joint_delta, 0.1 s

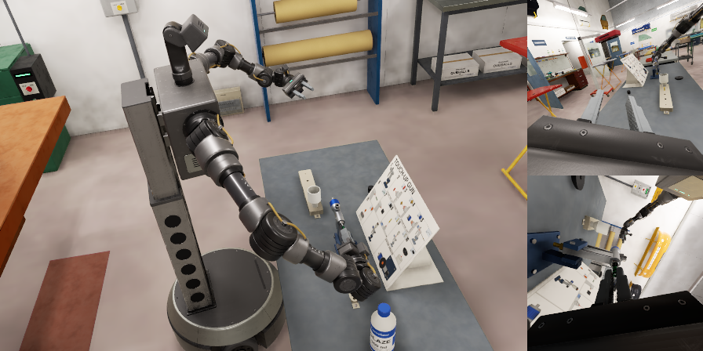R joints 36 71 -74 63 -6 92 -77, 420 -481 880, 15 99 -1, -52 9 85, 7. L joints 69 61 -108 81 32 54 -125, 570 308 968, 27 -96 1, -85 -24 -47, 41. Torso joints 716. Base. Camera 15 -1487 1967, 13 78 -61, 96 -26 -12

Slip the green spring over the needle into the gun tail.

R499501503512499489501497 B500500500
